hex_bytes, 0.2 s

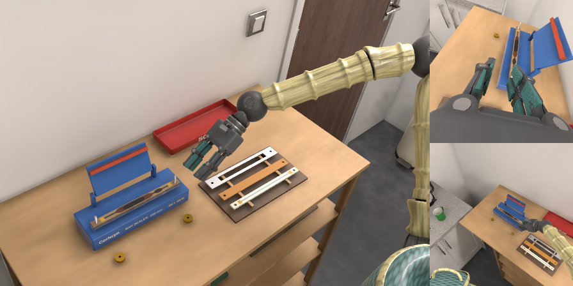R 35 912 871, -61 62 -50, -63 0 77, 36. Base. Camera 1054, 6 68 73, 100 -9 0

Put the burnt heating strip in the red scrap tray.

99F89299F800800800AE2800800800
